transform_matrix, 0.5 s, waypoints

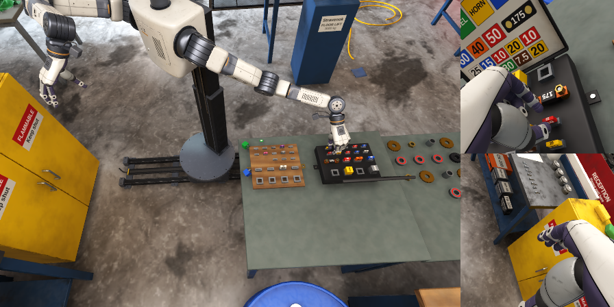R 521 19 1381, 0 0 -100, 100 0 0, 96, tips 15 -12 123, 21 106 124, 4 106 125, -13 107 122, -28 104 102. L -175 792 970, 7 7 -100, -54 -84 -10, 6, tips 15 -32 124, 15 -62 125, 6 -43 72, -10 -40 65, -21 -39 59. Base. Camera 585 880 2019, -35 -36 -86, -67 74 -4
right matrix: 0.001 1.000 0.000 0.521 1.000 -0.001 0.000 0.019 0.000 0.000 -1.000 1.381; gripper: 0.096; thumb: 0.015 -0.012 0.123; index: 0.021 0.106 0.124; middle: 0.004 0.106 0.125; ring: -0.013 0.107 0.122; little: -0.028 0.104 0.102
left matrix: 0.840 -0.539 0.069 -0.175 -0.543 -0.837 0.069 0.792 0.021 -0.095 -0.995 0.970; gripper: 0.006; thumb: 0.015 -0.032 0.124; index: 0.015 -0.062 0.125; middle: 0.006 -0.043 0.072; ring: -0.010 -0.040 0.065; little: -0.021 -0.039 0.059
base: 0.000 0.000 0.000

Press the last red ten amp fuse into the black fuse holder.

right matrix: 0.001 1.000 0.000 0.522 1.000 -0.001 0.000 0.019 0.000 0.000 -1.000 1.381
left matrix: 0.997 0.076 0.034 -0.174 0.075 -0.997 0.037 0.792 0.036 -0.034 -0.999 0.976; gripper: 0.000; thumb: 0.015 -0.043 0.122; index: 0.017 -0.051 0.124; ring: -0.010 -0.041 0.064
